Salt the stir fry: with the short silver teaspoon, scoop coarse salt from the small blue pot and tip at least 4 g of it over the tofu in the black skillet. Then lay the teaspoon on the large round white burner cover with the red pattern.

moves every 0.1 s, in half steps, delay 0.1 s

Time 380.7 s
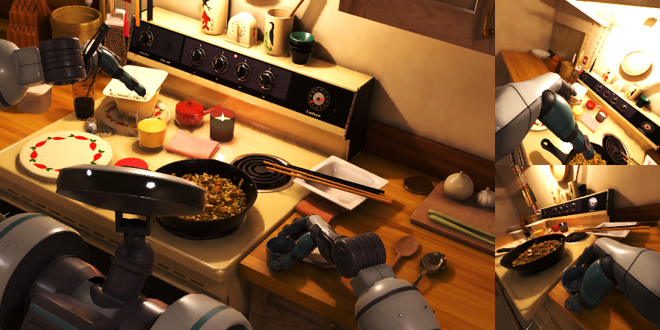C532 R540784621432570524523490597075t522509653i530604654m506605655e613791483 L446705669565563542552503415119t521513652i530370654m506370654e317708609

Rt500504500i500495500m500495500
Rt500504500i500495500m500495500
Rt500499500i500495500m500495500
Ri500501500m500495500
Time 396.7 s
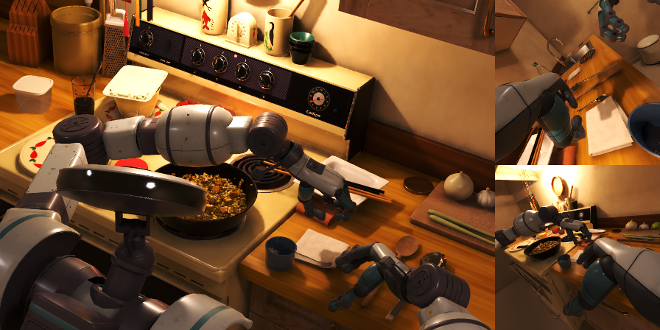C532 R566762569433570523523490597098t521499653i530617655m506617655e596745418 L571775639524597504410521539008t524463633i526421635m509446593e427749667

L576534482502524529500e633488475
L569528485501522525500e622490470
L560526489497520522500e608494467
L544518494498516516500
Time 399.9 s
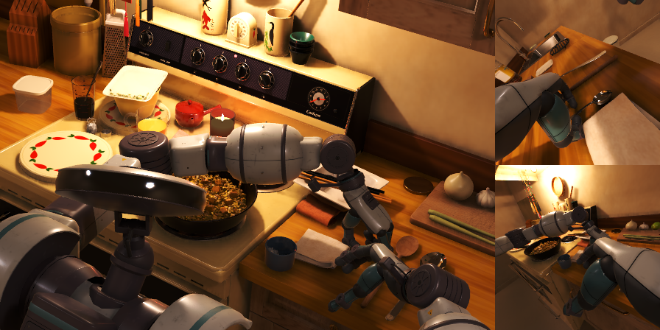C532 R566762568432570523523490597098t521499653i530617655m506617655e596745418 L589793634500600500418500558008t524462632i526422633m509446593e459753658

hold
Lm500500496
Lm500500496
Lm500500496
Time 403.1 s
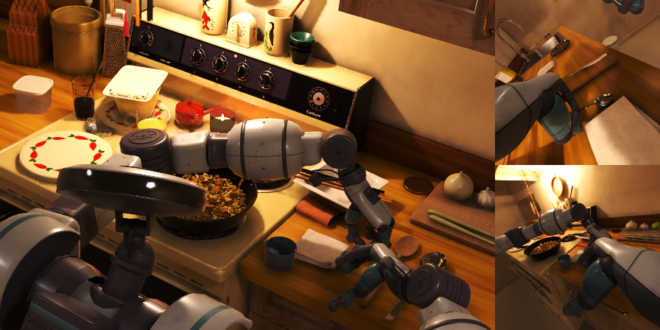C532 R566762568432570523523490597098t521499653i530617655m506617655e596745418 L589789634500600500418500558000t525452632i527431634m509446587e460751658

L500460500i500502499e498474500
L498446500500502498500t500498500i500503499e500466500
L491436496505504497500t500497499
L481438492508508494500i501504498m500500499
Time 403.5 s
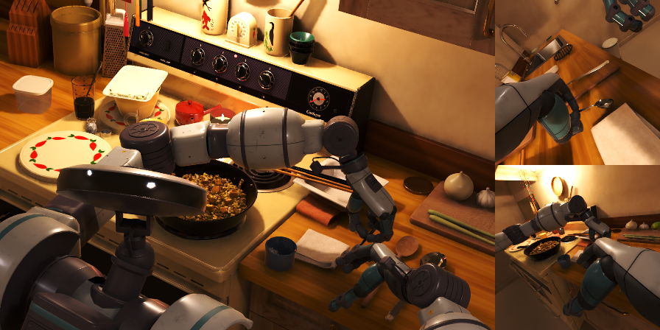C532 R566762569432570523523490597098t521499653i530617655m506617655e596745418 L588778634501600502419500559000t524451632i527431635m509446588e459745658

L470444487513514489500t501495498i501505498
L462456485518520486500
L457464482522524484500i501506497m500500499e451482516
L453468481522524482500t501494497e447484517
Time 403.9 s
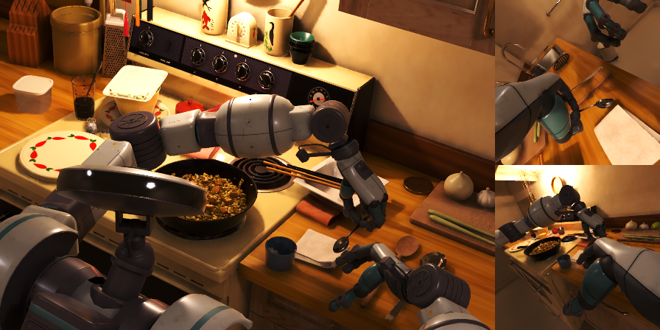C532 R566762569432570523523490597098t521499653i530617655m506617655e596745418 L581768632512598513428500569000t524451633i527431635m509446587e452741661

L451470481522526482500t501493497i501507497m500500499e445492516
L451472481522526482500m500500499e447498515
L453474481520526482500e448496513
L453478481520524482500e446500512
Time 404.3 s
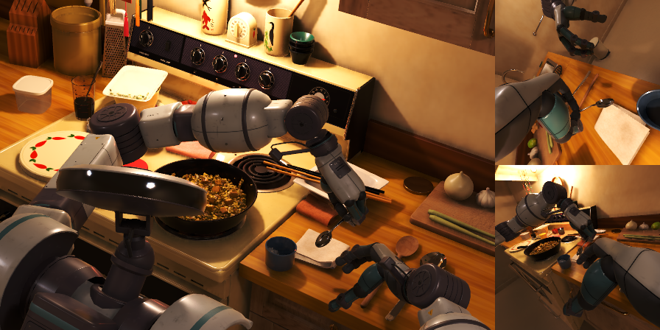C532 R566762569432570523523490597098t521499653i530617655m506617655e596745418 L572762628529592526441496581000t524451633i527431636m509446586e440739664

L451480483522524482500
L451484483522524484500
L453488483522526484500
L454492484522524484500
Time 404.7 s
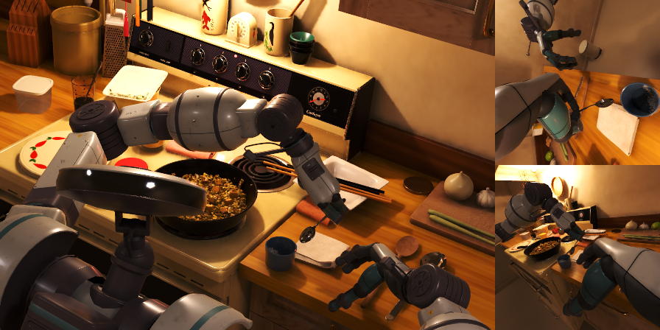C532 R566762568432570523523490597098t521499653i530617655m506617655e596745418 L562758625546582533455489589000t524451633i527431636m509446586e429740667

L458496486520522484500
L464500488515518487500
L476508490510514490500
L485512495507508495500e479506501
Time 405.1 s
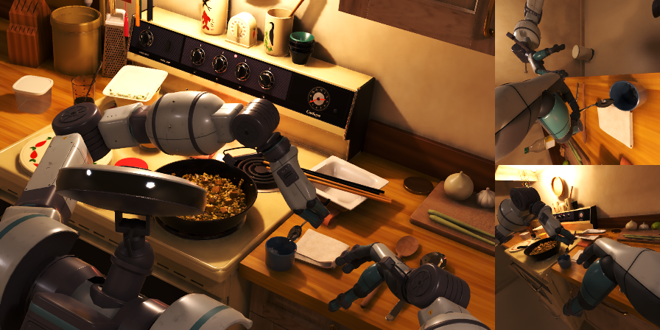C532 R566762568432570523523490597098t521499653i530617655m506617655e596745418 L555757622559573536466482592000t524451633i527431636m509446586e420744668

Le492498500
L498502500
hold
L500500500
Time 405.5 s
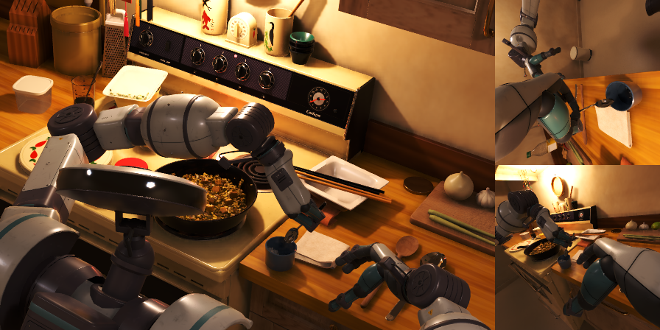C532 R566762568432570523523490597098t521499653i530617655m506617655e596745418 L555759622559572536467480592000t524451633i527431636m509446586e419744668

hold
hold
hold
hold
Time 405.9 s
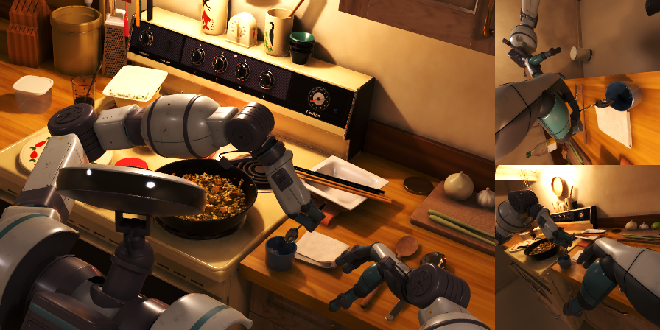C532 R566762568432570523523490597098t521499653i530617655m506617655e596745418 L555758622559572536467481592000t524451633i527431636m509446586e419744668

hold
hold
hold
hold
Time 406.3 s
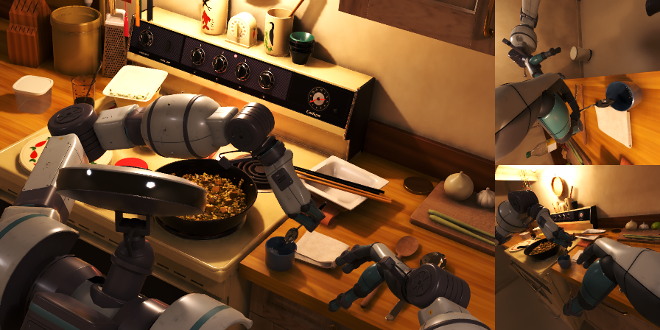C532 R566762569432570523523490597098t521499653i530617655m506617655e596745418 L555758622559572536467481592000t524451633i527431636m509446586e419744668

hold
Le492484500
Le484458498
Le480440496
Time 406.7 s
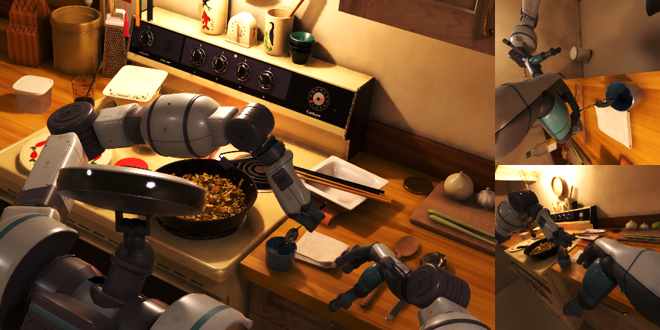C532 R566762569432570523523490597098t521499653i530617655m506617655e596745418 L555759622559572536467481592000t524451633i527431636m509446586e417740668

L500500498500502500500i502507495m500500499e481438494
L500500500e483440492
Le484442490
L500500502500500500500e486442489
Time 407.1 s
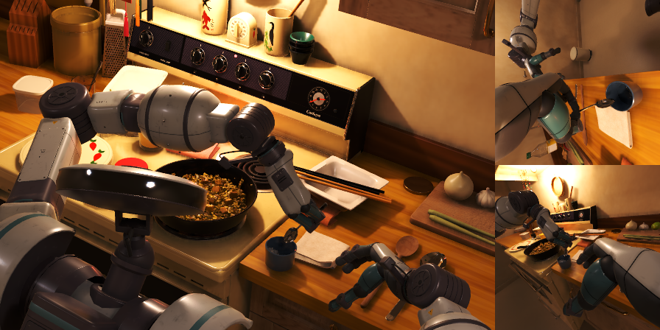C532 R566762568432570523523490597098t521499653i530617655m506617655e596745418 L555759622560572536468481593000t525451633i528431636m509446585e414727666

Le487440487
L498500498e489442485
Le491448486
hold
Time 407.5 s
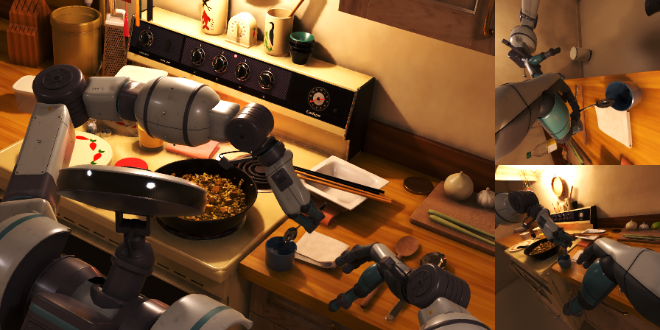C532 R566762568432570523523490597098t521499653i530617655m506617655e596745418 L555759622560572536467480592000t525451633i528431636m509446585e411715663

hold
hold
hold
hold
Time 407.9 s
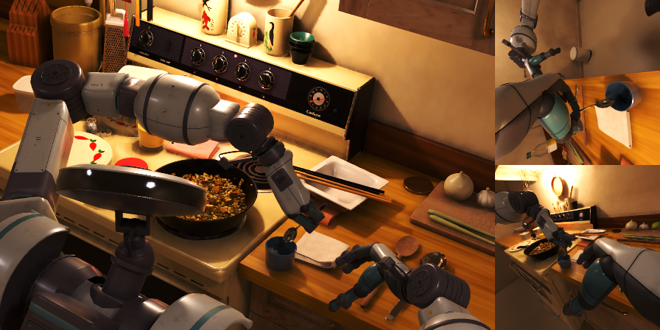C532 R566762569432570523523490597098t521499653i530617655m506617655e596745418 L555759622560572536467481593000t525451633i528431636m509446585e411714663

L500498500
hold
hold
hold
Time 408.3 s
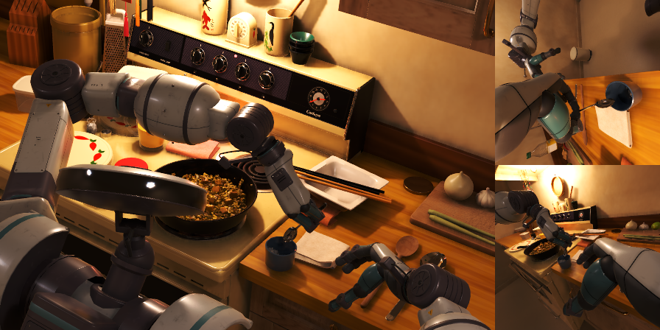C532 R566762569432570523523490597098t521499653i530617655m506617655e596745418 L555758622560572536468481593000t525451633i528431636m509446585e411714663

hold
hold
hold
hold
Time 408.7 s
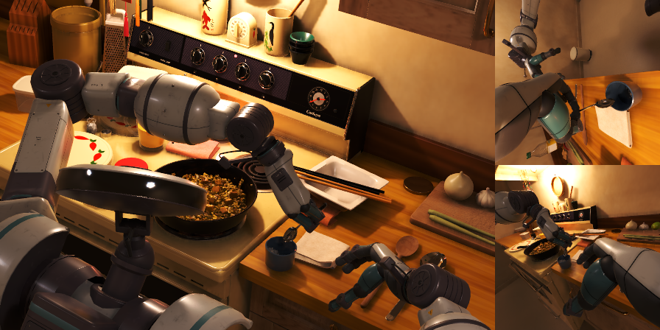C532 R566762568432570523523490597098t521499653i530617655m506617655e596745418 L555758622560572536468481593000t525451633i528431636m509446585e411714663

hold
hold
L500502502496504501500
L500502502491508504500
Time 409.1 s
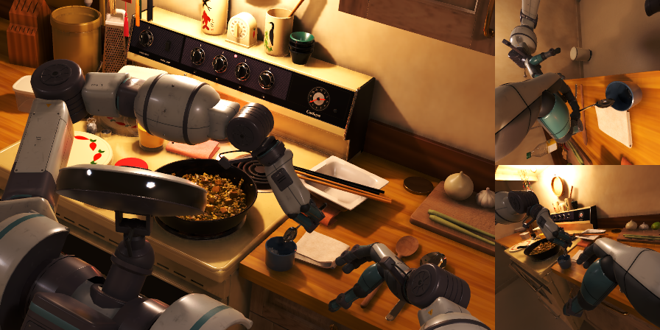C532 R566762568432570523523490597098t521499653i530617655m506617655e596745418 L555758622560572535469481593000t525451633i528431636m509446585e411715663

L499506506482514506500
L499506506476520507500
L498508508472524508500
L501506506472526508500e524562512
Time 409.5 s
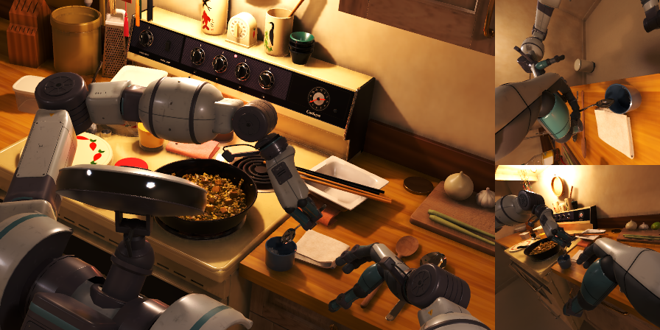C532 R566762568432570523523490597098t521499653i530617655m506617655e596745418 L554759622560578518479493598000t525451633i528431636m509446585e413723665

L501508504471526510500
L501510504471524510500
L499514504473524510500
L501518504475522509500
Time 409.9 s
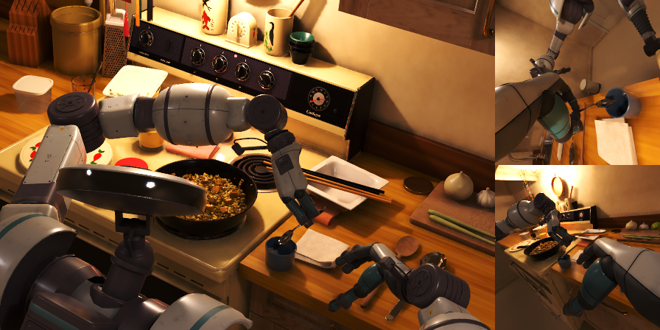C532 R566762568433570523523490597098t521499653i530617655m506617655e596745418 L554762622554583488500515599000t525451633i528431636m509446585e420739667

L502530502482516506500e522538501
L502542498491508504500e512528501
L502546498e504524501
L502546498500500502500e502522500
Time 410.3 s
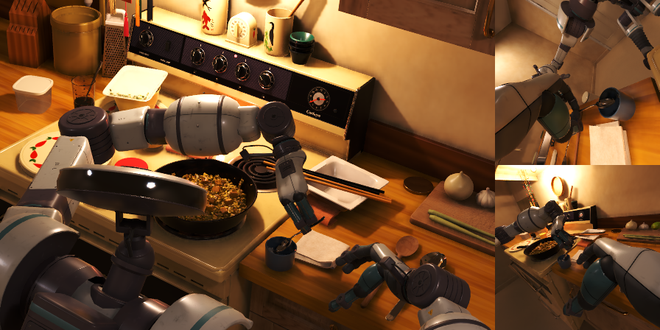C532 R566762569432570523523490597098t521499653i530617655m506617655e596745418 L554768621551583477507523597000t525451633i528431636m509446585e424744668

L500538500499500504500e500514500
L500528502501500506500
L498518500502500511500
L496514499500498516500
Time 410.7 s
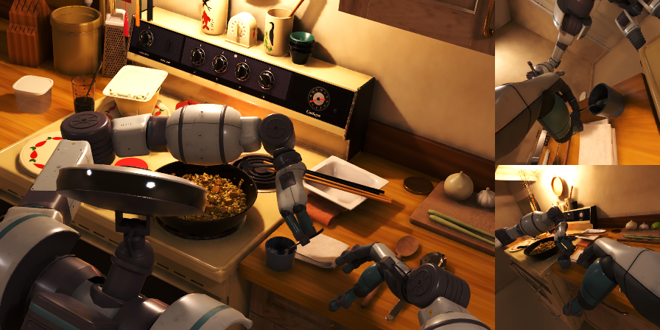C532 R566762569432570523523490597098t521499653i530617655m506617655e596745418 L554776621547585477506524597000t525451633i528431636m509446585e425748668

L494514499502498519500t501497499i500505497
L492514500503498521500t501498499i500503498m500500502
L496508501503496521500e521474497
L500506500503496523500e524468495
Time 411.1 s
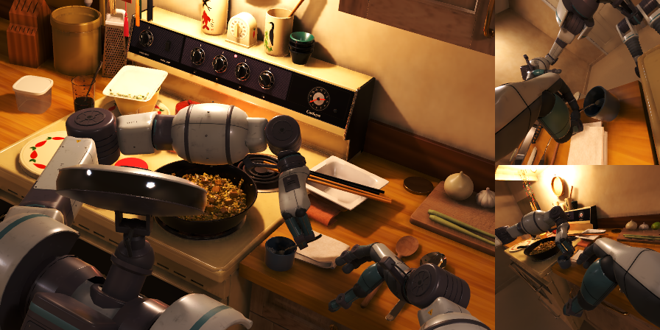C532 R566762569432570523523490597098t521499653i530617655m506617655e596745418 L552778621534592479500523597000t525451632i527431635m509446586e429744667

L506506499504496528500
L512506501505496532500m500500502
L514508501505496532500
L514508501505498532500e559466483
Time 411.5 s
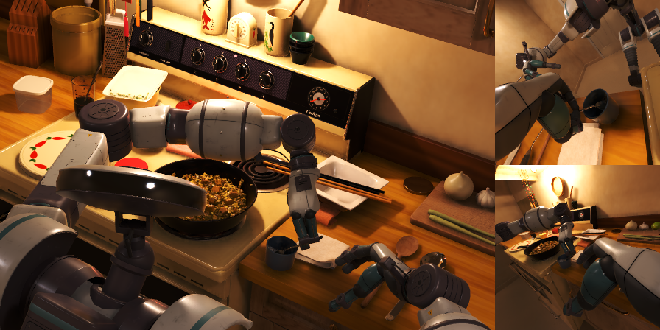C532 R566762568432570523523490597098t521499653i530617655m506617655e596745418 L553779622515597482493519598000t525451632i527430635m509446588e438737665

L512504501506498530500
L513498499506498526500
L511488498505498522500
L512476501502500517500
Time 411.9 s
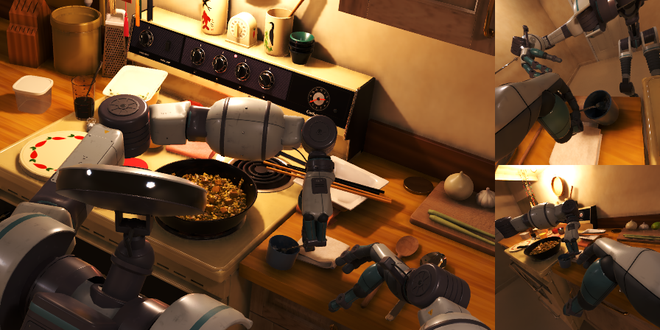C532 R566762569432570523523490597098t521499653i530617655m506617655e596745418 L555779622496599485489514598000t525451633i528431635m509446588e449732661

L510476500501500513500
L508484500500500510500
L504492501501500506500t501497499i501505498m500500499
hold
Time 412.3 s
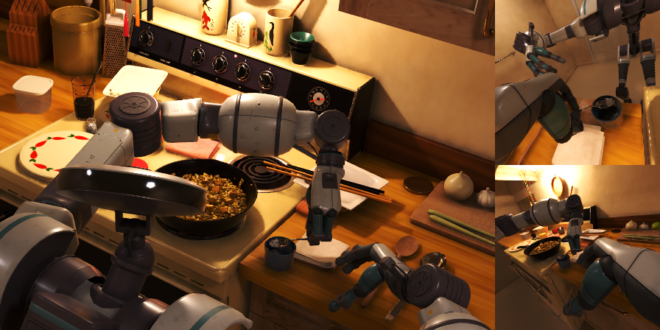C532 R566762568432570523523490597098t521499653i530617655m506617655e596745418 L556775622489598485488513598000t525451633i528431635m509446588e453730659

Lt501495498i501506497
hold
Lt501493497i501507496m500500499
L500498500
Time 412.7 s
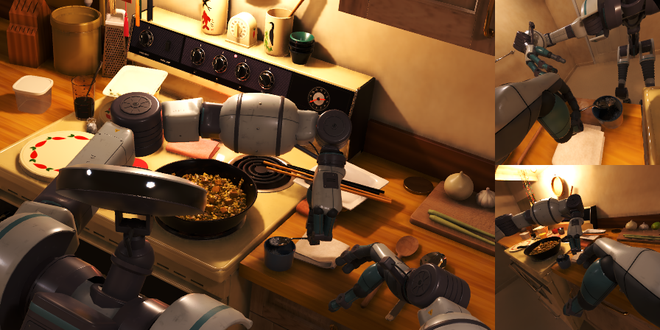C532 R566762568432570523523490597098t521499653i530617655m506617655e596745418 L556775622488598486488513598000t525451633i528431635m509446587e454729659

Lt501495498i501505497m500500498
Lt501497499i501503498m500500499
Lm500500501
hold
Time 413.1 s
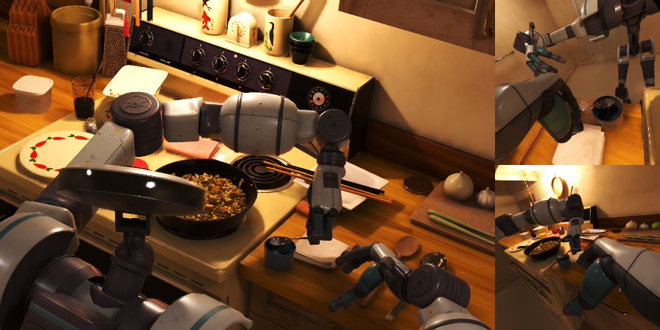C532 R566762569432570523523490597098t521499653i530617655m506617655e596745418 L556775622488598486488513598000t525451633i528431636m509446586e454729659

hold
hold
hold
hold
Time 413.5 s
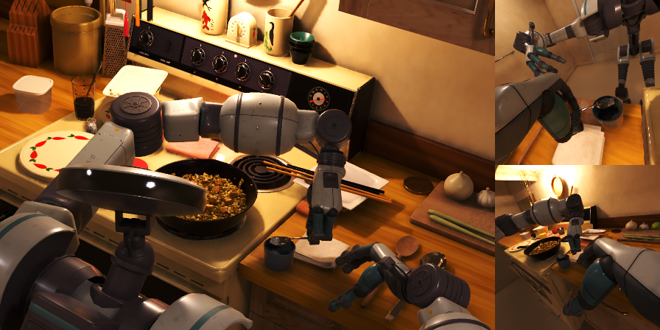C532 R566762569432570523523490597098t521499653i530617655m506617655e596745418 L556775622488598486488513598000t525451633i528431636m509446587e454729659

hold
hold
hold
hold
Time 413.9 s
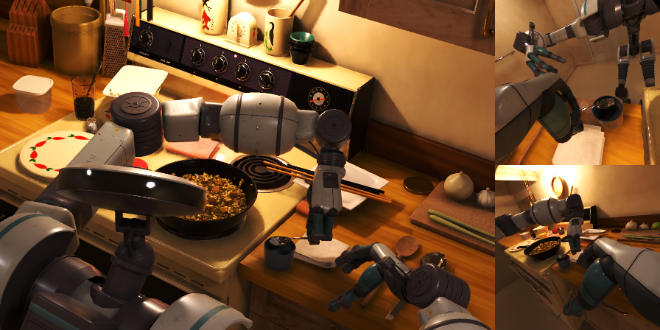C532 R566762569432570523523490597098t521499653i530617655m506617655e596745418 L556775622488598486488513598000t525451633i528431636m509446587e454729659

hold
hold
hold
hold
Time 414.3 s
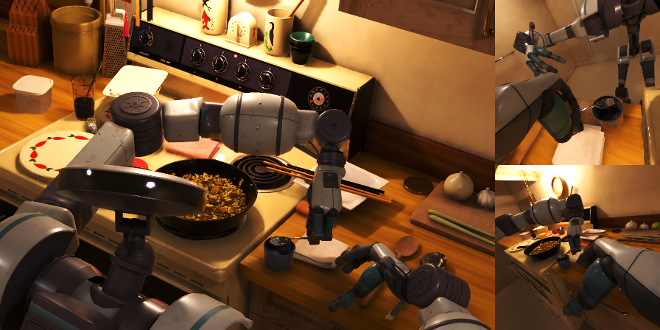C532 R566762569432570523523490597098t521499653i530617655m506617655e596745418 L556775622488598486488513598000t525451633i528431636m509446587e454729659

hold
hold
hold
hold
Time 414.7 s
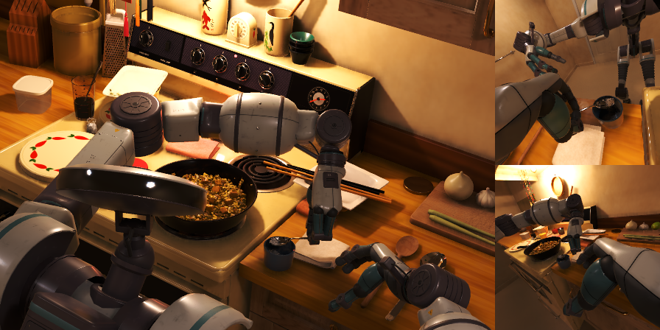C532 R566762569432570523523490597098t521499653i530617655m506617655e596745418 L556775622488598486488513598000t525451633i528431636m509446587e454729659

hold
hold
hold
hold
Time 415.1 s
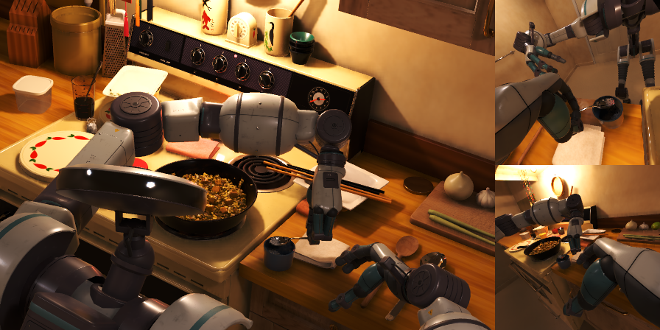C532 R566762569432570523523490597098t521499653i530617655m506617655e596745418 L556775622488598486488513598000t525451633i528431636m509446587e454729659

hold
hold
hold
hold
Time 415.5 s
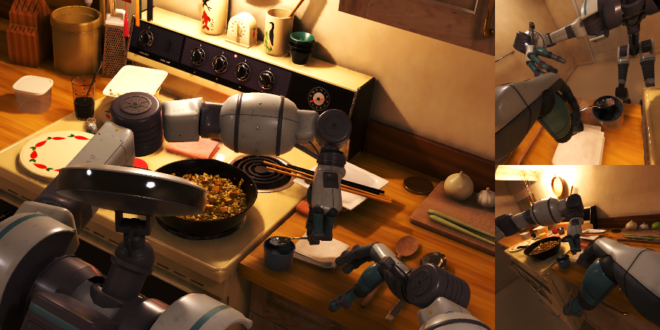C532 R566762569432570523523490597098t521499653i530617655m506617655e596745418 L556775622488598486488513598000t525451633i528431636m509446587e454729659

hold
hold
hold
hold
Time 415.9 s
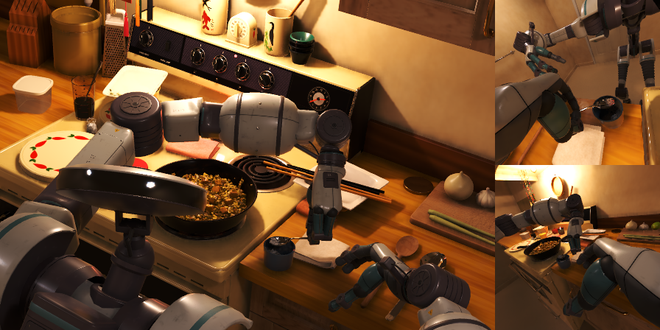C532 R566762569432570523523490597098t521499653i530617655m506617655e596745418 L556775622488598486488513598000t525451633i528431636m509446587e454729659

hold
hold
hold
hold
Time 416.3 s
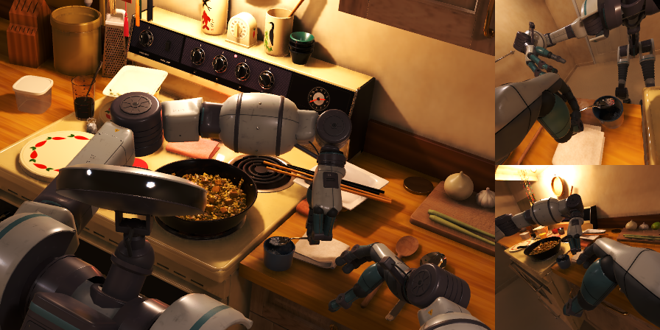C532 R566762569432570523523490597098t521499653i530617655m506617655e596745418 L556775622488598486488513598000t525451633i528431636m509446587e454729659

hold
hold
hold
hold
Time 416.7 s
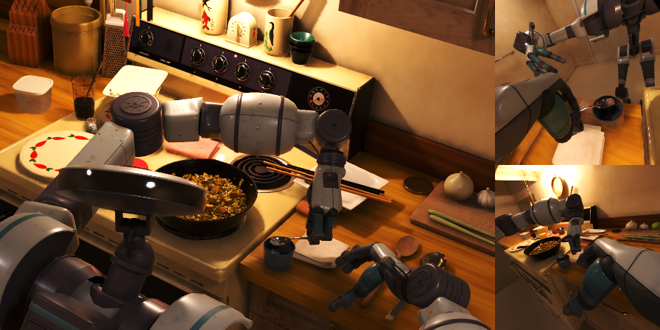C532 R566762569432570523523490597098t521499653i530617655m506617655e596745418 L556775622488598486488513598000t525451633i528431636m509446587e454729659

hold
hold
hold
hold
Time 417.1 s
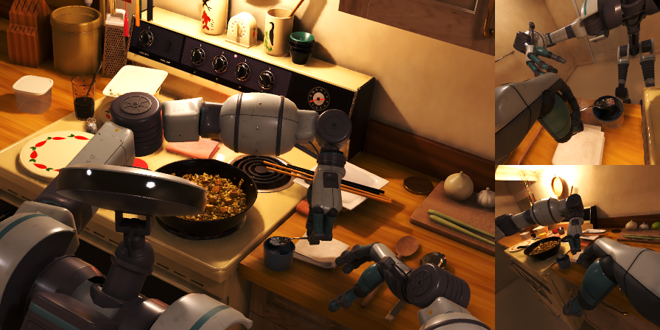C532 R566762569432570523523490597098t521499653i530617655m506617655e596745418 L556775622488598486488513598000t525451633i528431636m509446587e454729659

hold
hold
hold
hold
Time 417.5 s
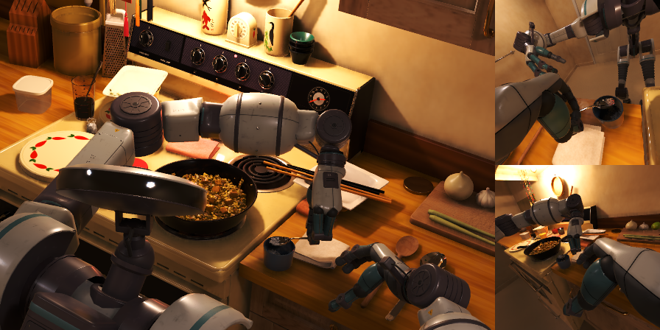C532 R566762569432570523523490597098t521499653i530617655m506617655e596745418 L556775622488598486488513598000t525451633i528431636m509446587e454729659

hold
hold
hold
hold
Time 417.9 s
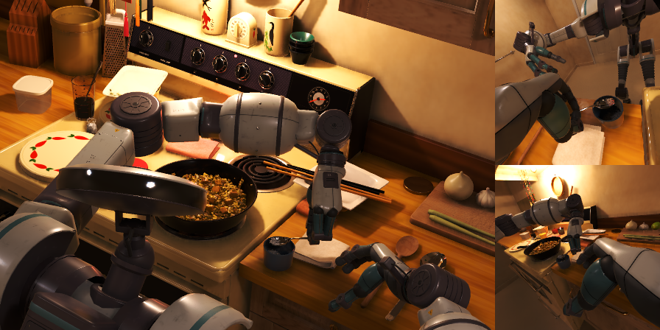C532 R566762569432570523523490597098t521499653i530617655m506617655e596745418 L556775622488598486488513598000t525451633i528431636m509446587e454729659

hold
hold
hold
hold
